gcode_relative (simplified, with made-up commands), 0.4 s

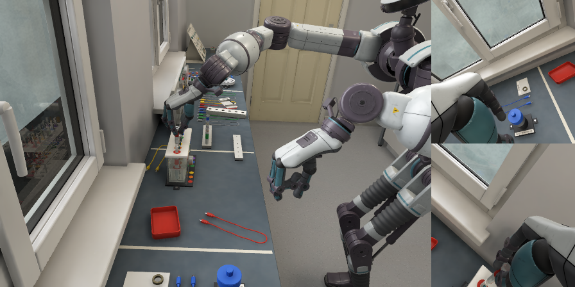R 878 203 237, 10 -2 -100, 96 27 9, 1, tips 21 45 153, 34 65 155, 8 68 154. L 523 625 308, 0 1 -100, -93 -38 -1, 15, tips 22 -34 153, 23 -83 155, 9 -54 93. Base. Camera 643 1279 777, 8 -88 -48, -99 -11 4

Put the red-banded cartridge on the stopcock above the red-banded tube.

T1 G91 G1 X-0.1 Y0.1 Z7.6 A0.0 B0.0 C0.0 S2.1
T1 M100 (thumb) -2.5 -12.8 3.8
T1 M100 (index) 1.6 6.7 1.8
T1 M100 (middle) -0.4 5.6 1.4
T2 G91 G1 X0.0 Y0.0 Z0.0 A0.0 B0.0 C0.0 S14.4
